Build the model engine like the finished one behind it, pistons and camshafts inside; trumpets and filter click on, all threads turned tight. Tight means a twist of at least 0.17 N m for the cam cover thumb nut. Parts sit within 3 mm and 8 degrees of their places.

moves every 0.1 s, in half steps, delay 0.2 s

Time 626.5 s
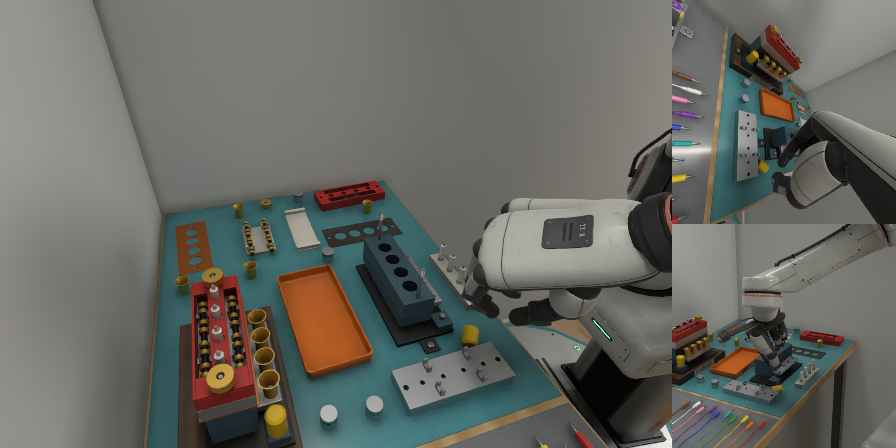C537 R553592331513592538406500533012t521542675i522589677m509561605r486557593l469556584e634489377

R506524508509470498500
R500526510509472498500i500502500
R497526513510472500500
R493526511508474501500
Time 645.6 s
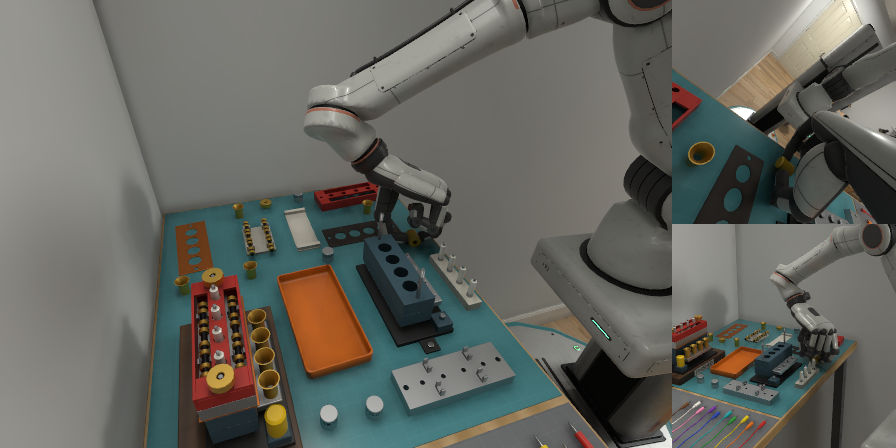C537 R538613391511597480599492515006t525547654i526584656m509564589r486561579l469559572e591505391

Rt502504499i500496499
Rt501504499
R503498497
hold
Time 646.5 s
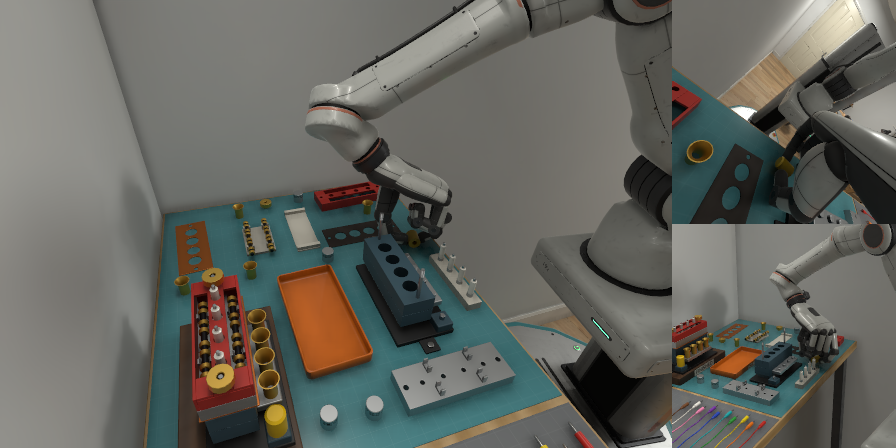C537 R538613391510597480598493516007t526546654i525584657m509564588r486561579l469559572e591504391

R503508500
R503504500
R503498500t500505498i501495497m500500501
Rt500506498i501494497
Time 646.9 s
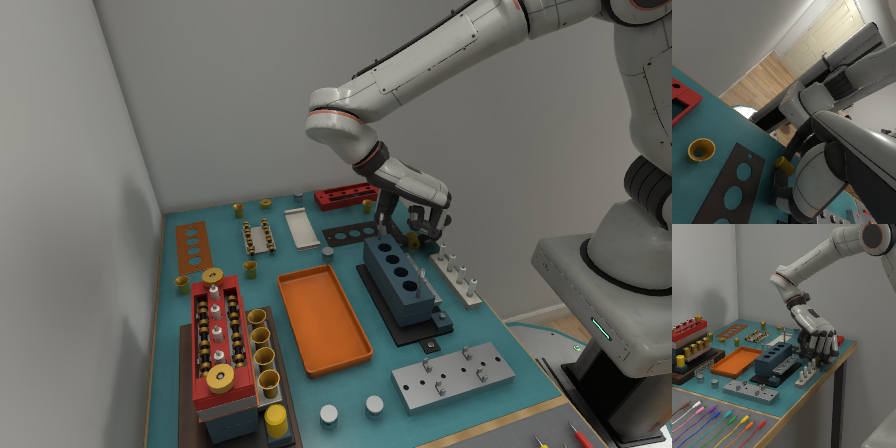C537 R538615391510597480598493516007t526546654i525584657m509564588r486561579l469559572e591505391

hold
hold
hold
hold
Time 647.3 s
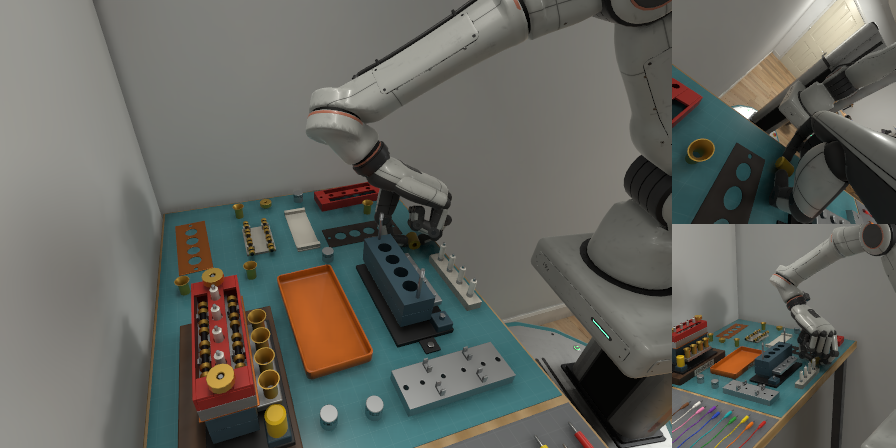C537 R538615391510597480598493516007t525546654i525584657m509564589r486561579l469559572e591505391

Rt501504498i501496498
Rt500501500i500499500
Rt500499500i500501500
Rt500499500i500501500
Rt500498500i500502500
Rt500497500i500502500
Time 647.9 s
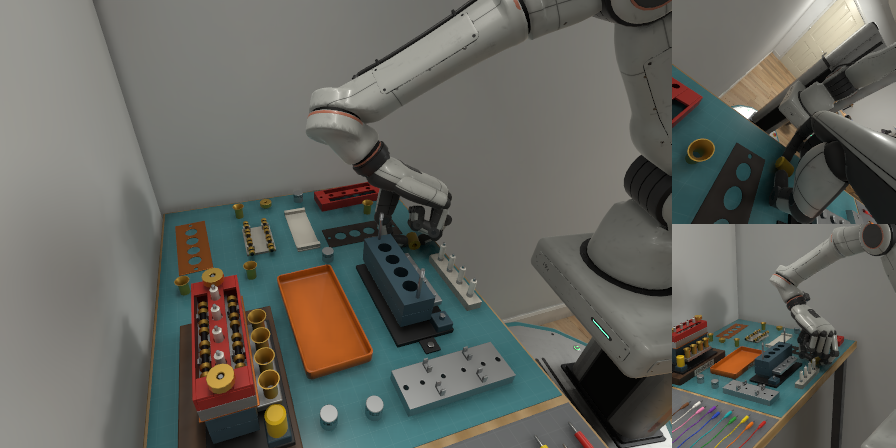C537 R538615391510597480598493516009t525545654i525585657m509564589r486561579l469559572e591505391

Rt500494500i499507499m500499503r500499502l500499502
Rt499495500m500499508r500496505l501498505
Rm500499508r500497509l501497508
Rm500500509r500500506l500499506
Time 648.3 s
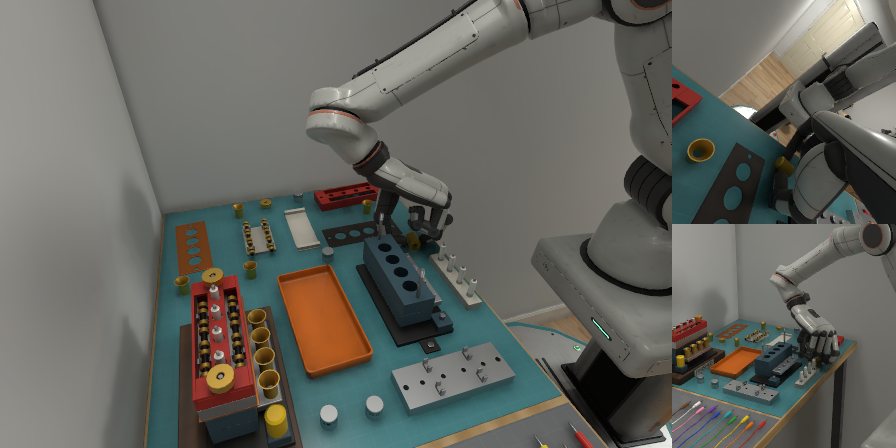C537 R538615391510597480598493516015t525540654i525591656m509563591r486560581l469558573e591505391

Rm500499508r500500504l500499503
Rm500499506r500500503l501500502
R501498502m500500503r500500503l501500502
R501496502r500500503l501500502
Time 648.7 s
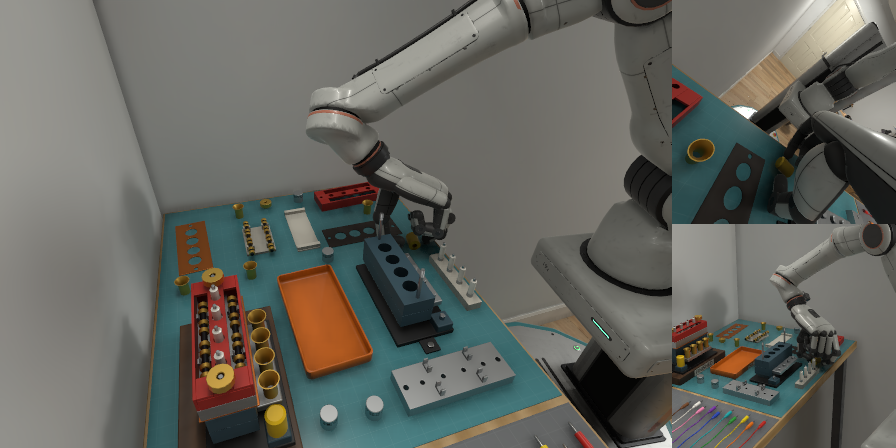C537 R538615391510597480598493516018t524538654i524593656m509562603r486558589l469556580e591505391

R501494502496500498500t500501500m500500501r500500503l500500502
R501492502482502500500t500502500r500499502l500500502
R501496504466504499500r500499502
R502498509460506499500r500499501l501499501
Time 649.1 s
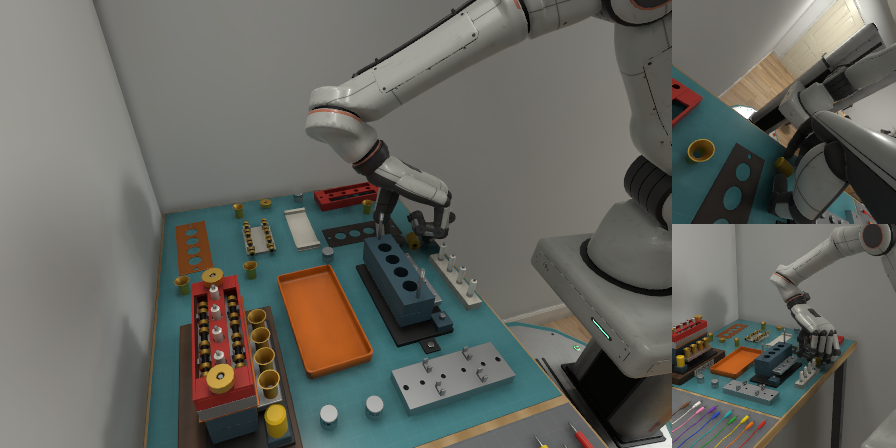C537 R538614391511597477598493516018t524539654i524593656m509562605r486558593l469556583e591505392

R502498509460506499500
R502498506460506499500
R504500505460506499500
R503502503462504500500
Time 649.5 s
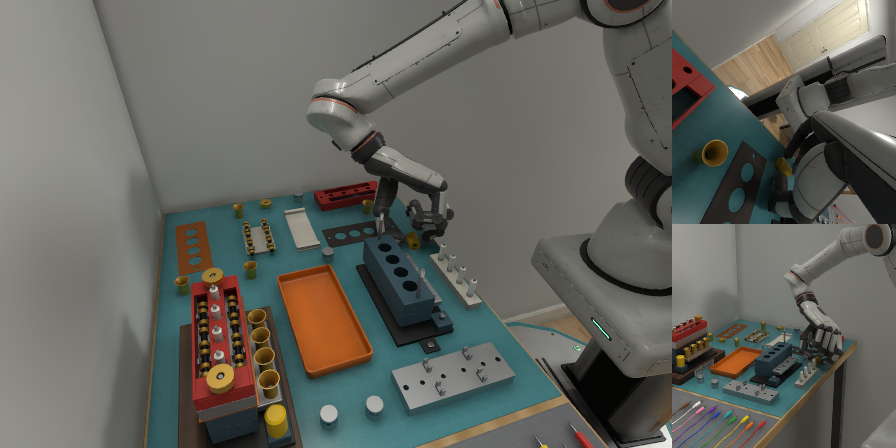C537 R538613391510586449599496513016t524540654i524593656m509562605r486557594l470555584e588507399

R503500503467504501500
R501500502480504501500
hold
hold
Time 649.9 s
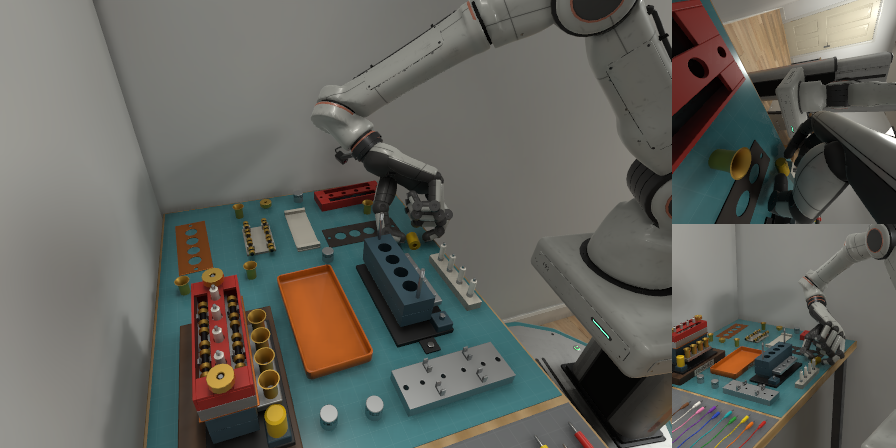C537 R538612390507569428600499510016t524540654i524593656m509562605r486557594l470555584e586511405

R503498500
hold
hold
R500498500499498498500
R497498503
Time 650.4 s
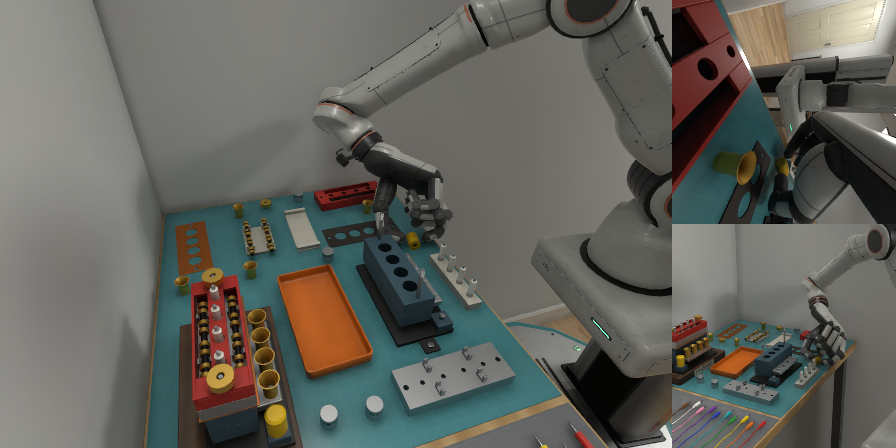C537 R538612390507568427600500509016t524540654i524593656m509562605r486557594l470555584e586511405

R497502503
R500506503500498500500
R501508502
R502506499
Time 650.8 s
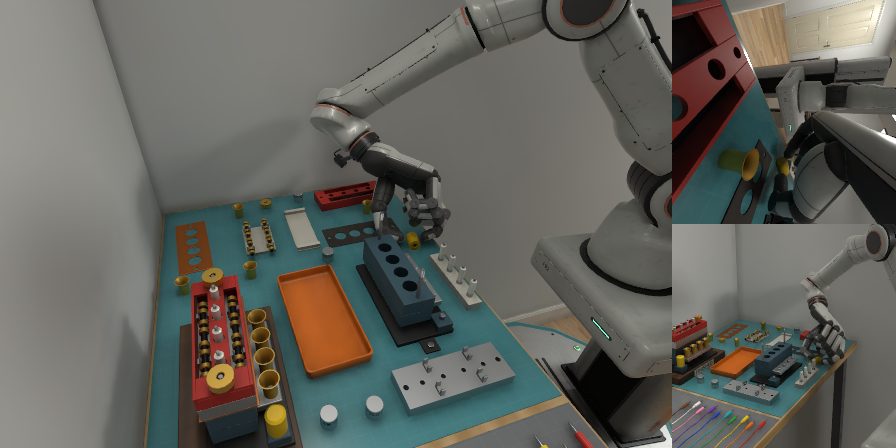C537 R537613390508568427599499510016t524540654i524593656m509562605r486557594l470555584e584512406

hold
R503498500
Rt501500501
hold
Rt501500501
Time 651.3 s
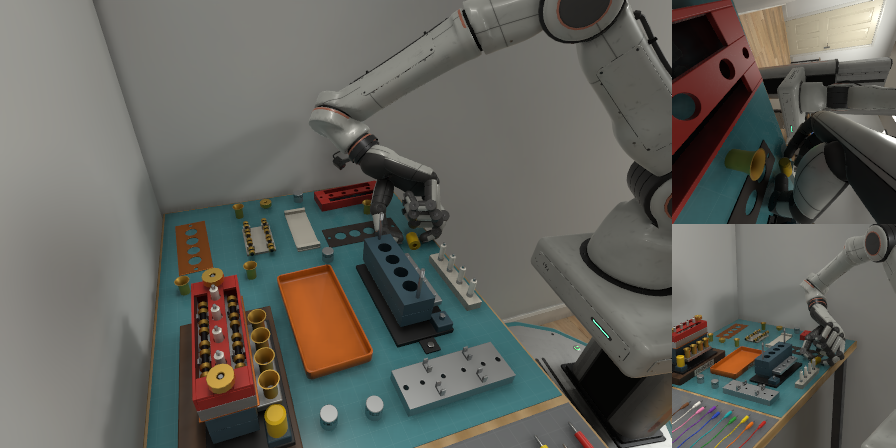C537 R537613391509568427599499511016t524541655i524593656m509562605r486557594l470555584e584513406

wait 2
Rt501504500i501496500
hold
Ri500495500
Rt500503500i500496500
Ri500496500
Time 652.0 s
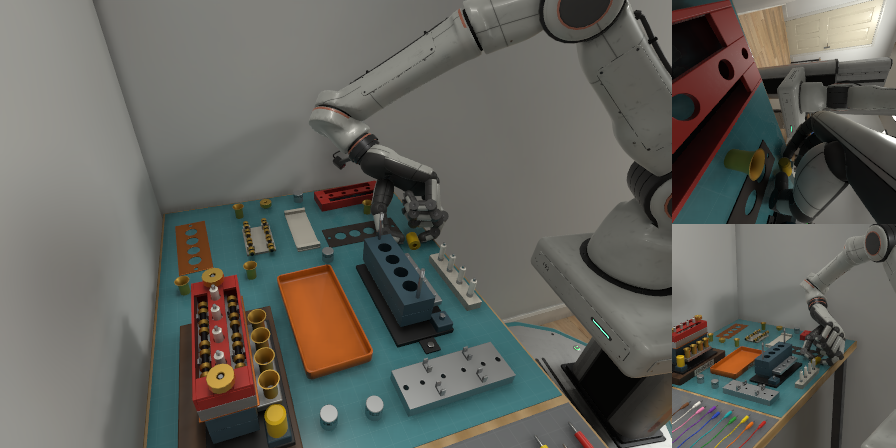C537 R537613391509568427599499511011t524544655i525589656m509562605r486557594l470555584e584513406

Rt500502500i500495500
Rt501503500i501495500
Rt501500499i500499499
Rt501504497i501496497m500500497r500501497l500501497
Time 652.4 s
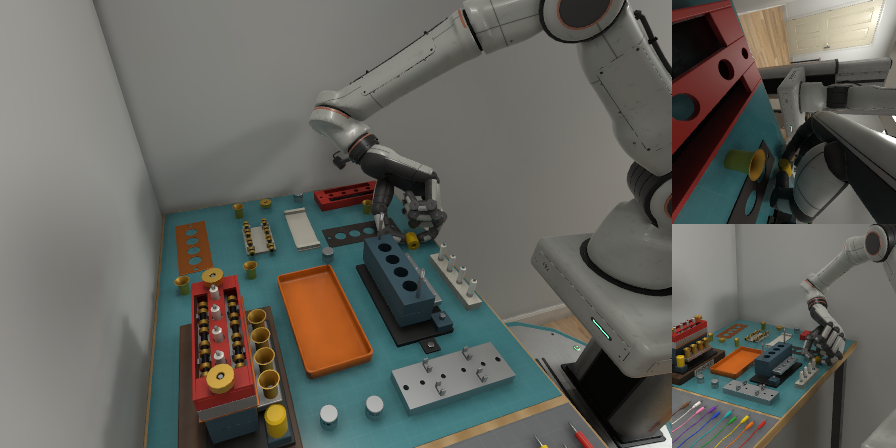C537 R537613391509568427599499511007t524545655i525586657m509562605r486557594l470555584e584513406

R502500499t501508496i501492495m500499495r500500496l501501496
Rt501506498i501494498r500500496
Rt501503500i501497500m500500495r500500496l501501496
R502496499m500500495r500500496
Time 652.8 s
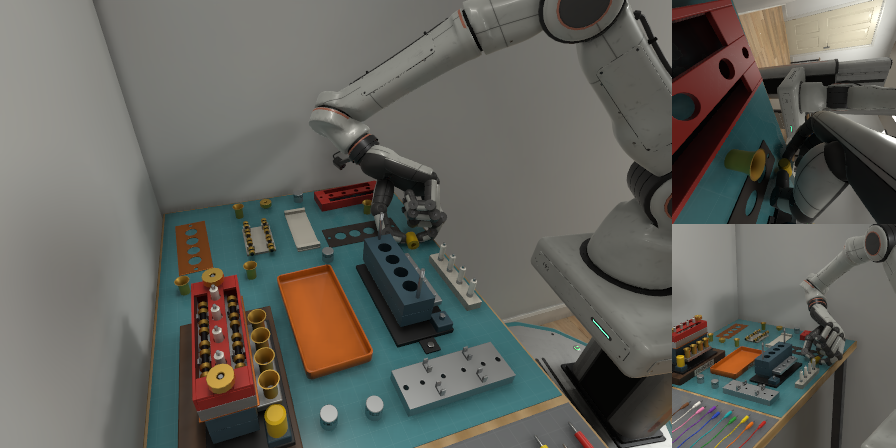C537 R537614391509568427599499511005t524546653i525585655m509561601r486557590l470556581e584513406

R502492499t501504499i501496499m500500496r500500496l500501497
R502490499i500496498m500500496r500501496l500501497
R503486500t500505498i500495498m500500496r500501496l500501497
R503486500m500500496r500501496l500501497
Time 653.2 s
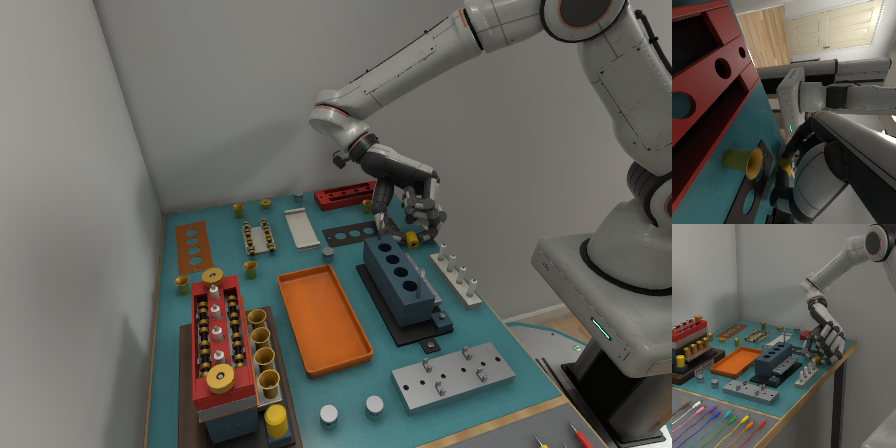C537 R537612390509568427599499511006t524546654i526585656m509561595r486557585l470558576e584512406

R503484500m500501497r499501497l500501497
R502488499
Rt501505499m500502498r499502498l500501499
hold
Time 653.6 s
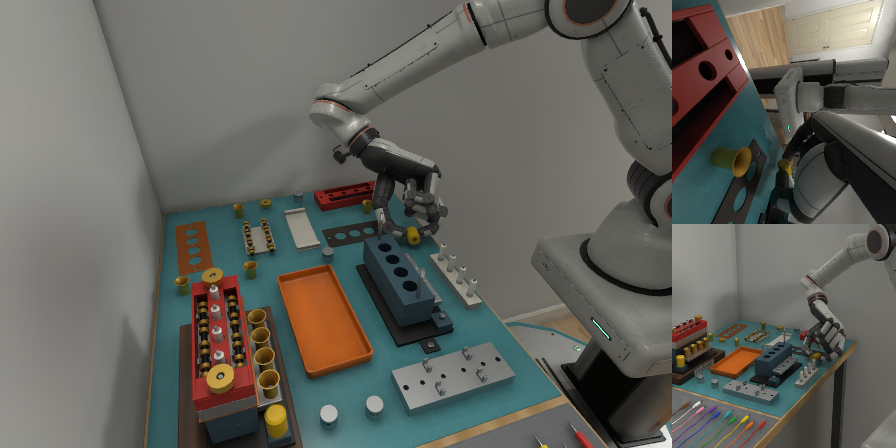C537 R537610391509568427599499511006t524546654i525585656m509562591r486558581l469559573e585511405

R501498502
hold
hold
R502470499504500502500
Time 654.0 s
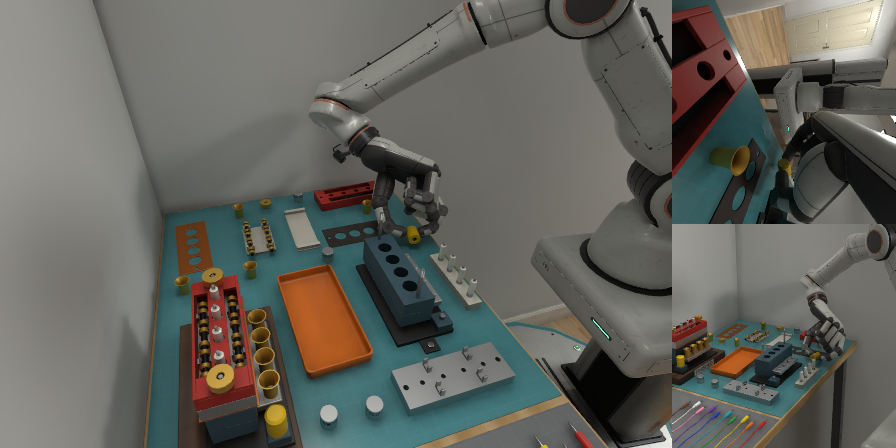C537 R537609391509568427599499511007t524546655i525585656m509563589r486560580l469560572e585511405

R499442498513500503500
R488422502531498503500t500506498i501494498m500501500r500501499
R475418507545498504500t500507497i501493497
R460432512553496505500t500508497i501492497r500501499
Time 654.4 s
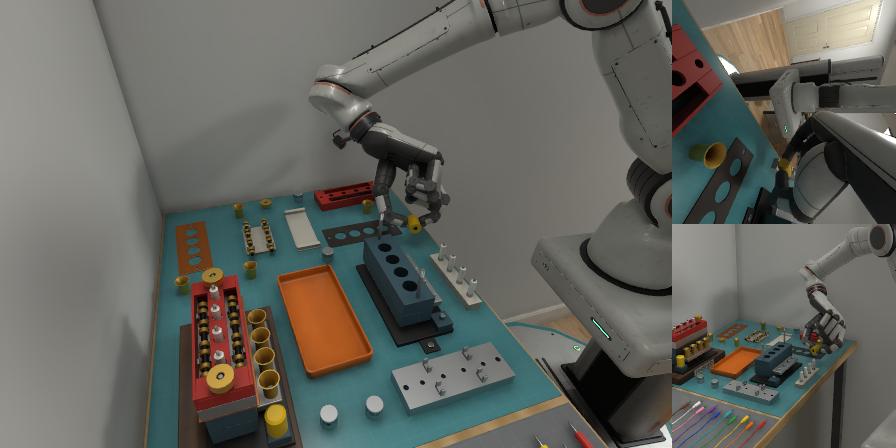C537 R536600391508576435599499511007t524546655i525585657m509564589r486560580l469560572e590506402

R451456516555496507500t501509497i502491496
R448480519556496508500t502510496i502490495
R448494519556496508500
R448506519556498508500
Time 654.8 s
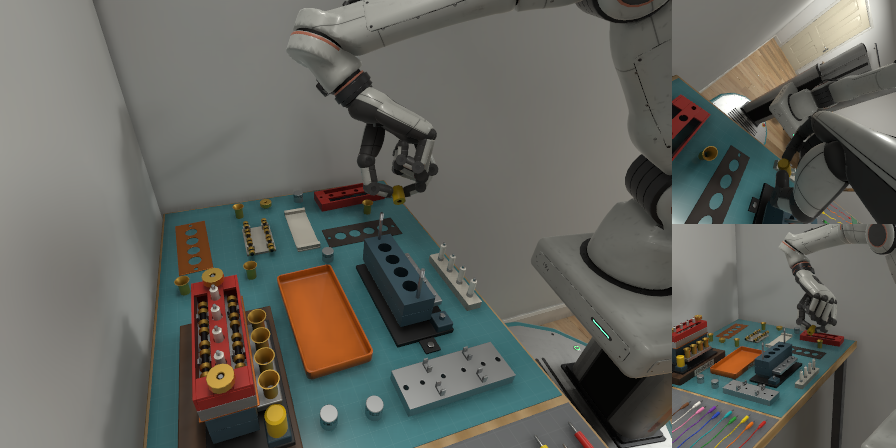C537 R526590397505596471599499514006t524547654i526584657m509564589r486561579l469560572e591505395

R450514518556498511500
R453522518556496511500
R453526518556496511500
R450534521554496513500
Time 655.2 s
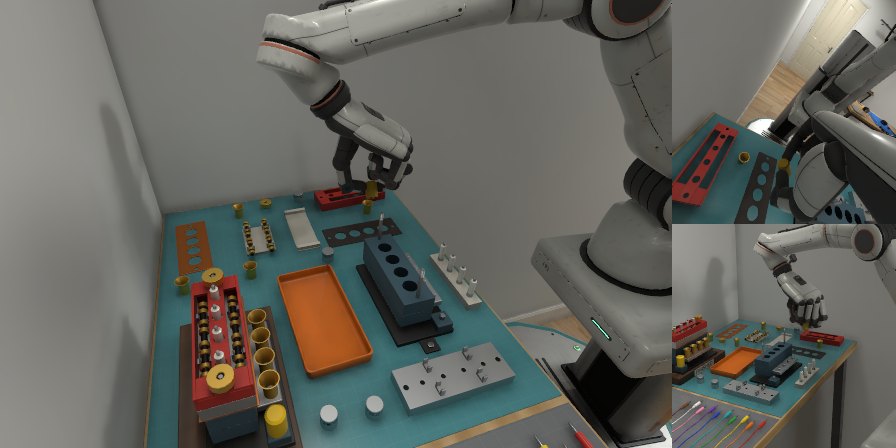C537 R514593404499599513599499516006t524547654i525584656m509564589r486561579l469560572e584510387

R448542522554496513500
R448550522551496512500
R452554521544496510500
R466552518529496507500
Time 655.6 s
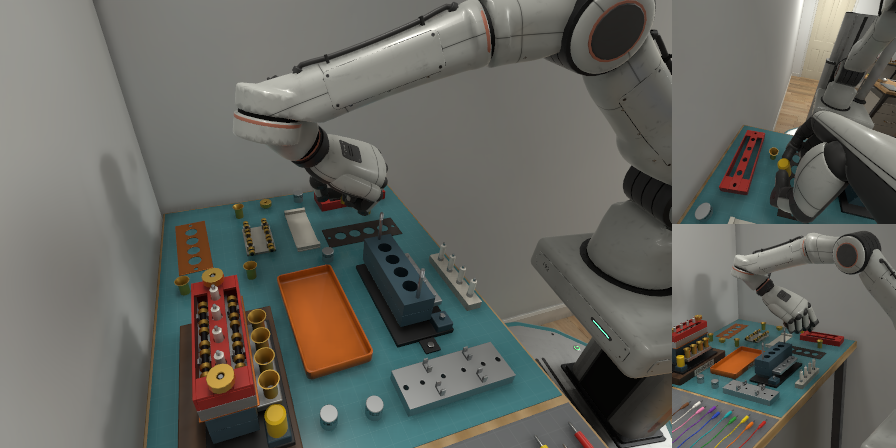C537 R502601410492586551598499518006t524547654i525584656m509564589r486561579l469560572e575520380

R477544513515498506500
R489524509
R498508504
hold
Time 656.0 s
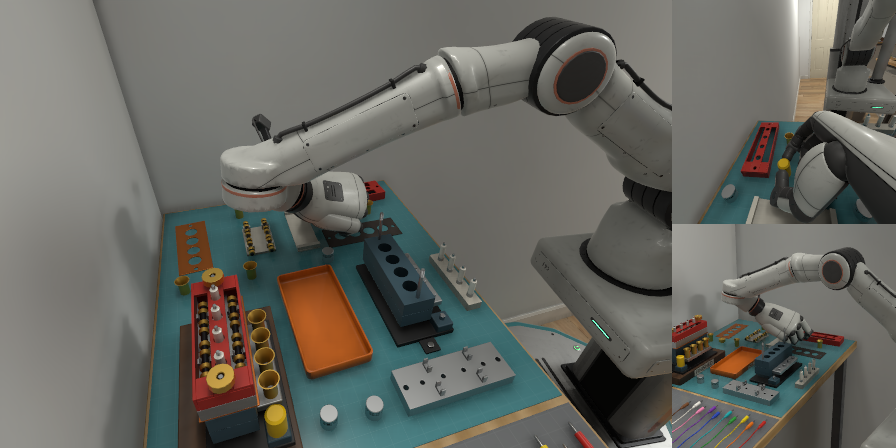C537 R496610414488577563598499519006t524547654i525584656m509564589r486561579l469560572e569529378

Rt500507497i501493497m500500499
Rt500504498i501496498
R501504502
R501508502
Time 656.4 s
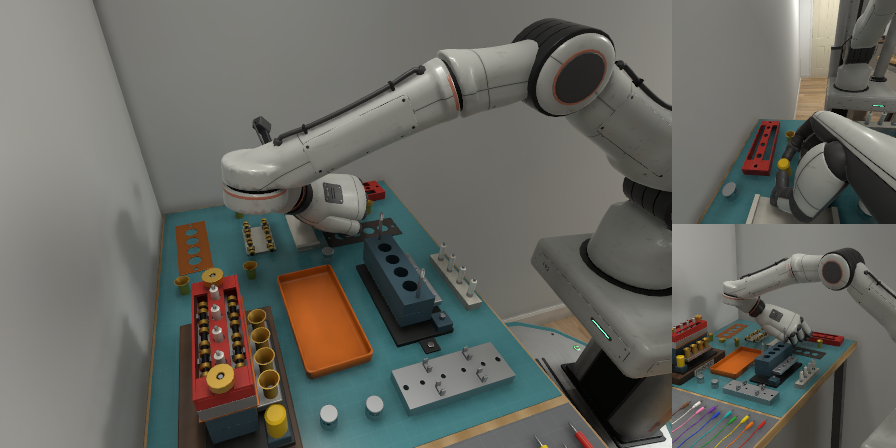C537 R496610414488577562598500519007t524546654i525584656m509564589r486561579l469560572e569529378

R503510500
R502510499
R500510500
R501506502
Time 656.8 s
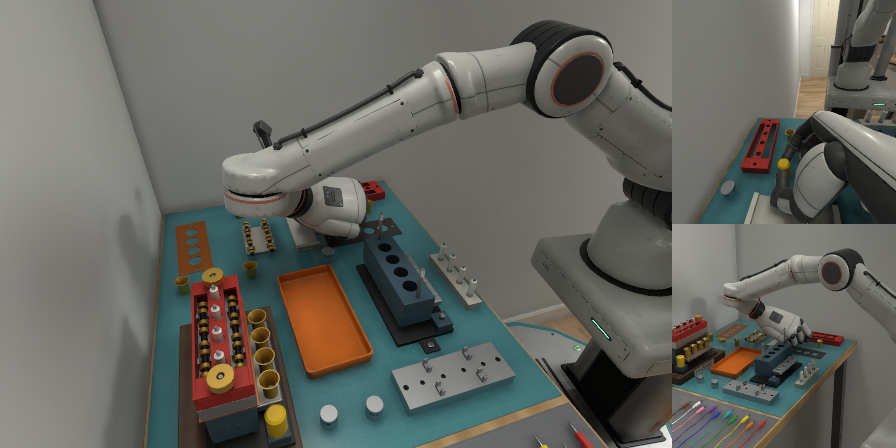C537 R496613414488577562598500519007t524546654i526584656m509564588r486561579l469560572e568530378

R503498500t501506499i501495498m500500501
Rt501506498i501494498
R501498502
hold
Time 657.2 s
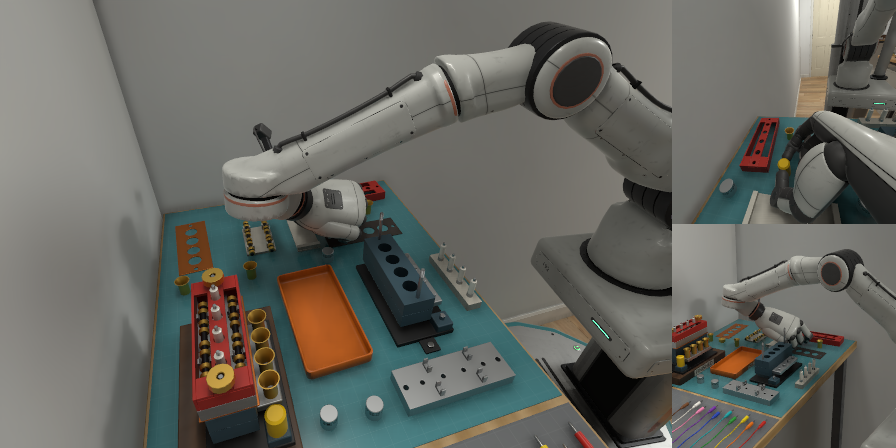C537 R496613414488577562598500519007t524546654i526584656m509564589r486561579l469560572e568530378

hold
hold
Rt500504499i500496498
Rt500501500i500499500
Rt500499500i500501500
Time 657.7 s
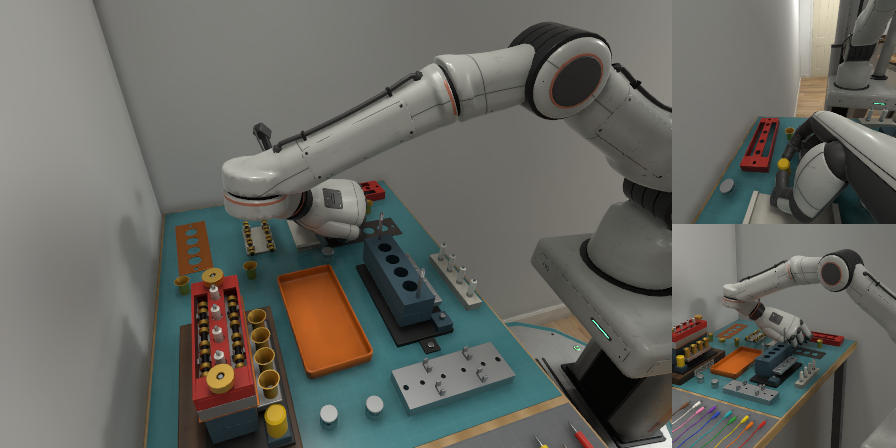C537 R496613414488577562598500519007t524546654i526584656m509564589r486561579l469560572e568530378

Rt500499500i500501500
Rt500498500i500502500
Rt500497500i500502500
Rt500494500i499507500m500499503r500499502l500499502
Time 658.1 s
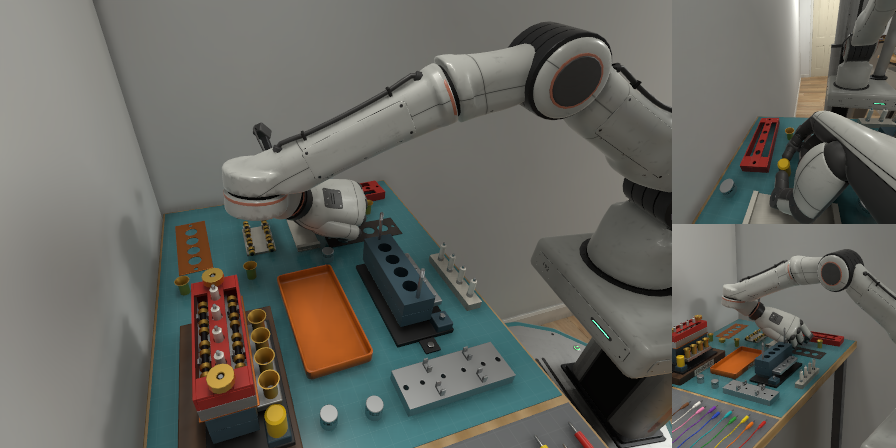C537 R496613414488577562598500519010t524544655i526586656m509564589r486561579l469560572e568530378

Rt500496500i499506500m500499508r500499505l501497504
Rt500499500m500499508r500498504l501497508
Rm500500509r500498509l500499505
Rm500499507r500499506l500500503
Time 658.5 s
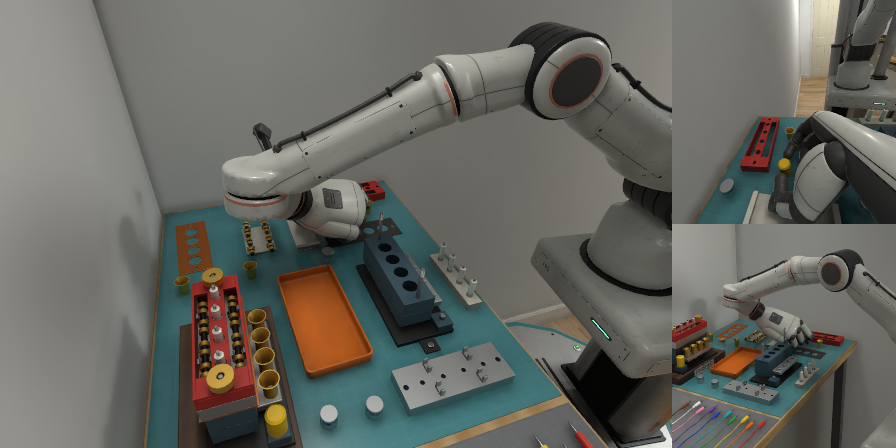C537 R496613414488577562598500519017t524540654i525593657m509563597r486559584l469557577e568530378

Rm500499506r500500505l501500502
R501492502r500500503l501500502
R503474500493498498500r500500503l501500502
R504458502483496496500l500500502
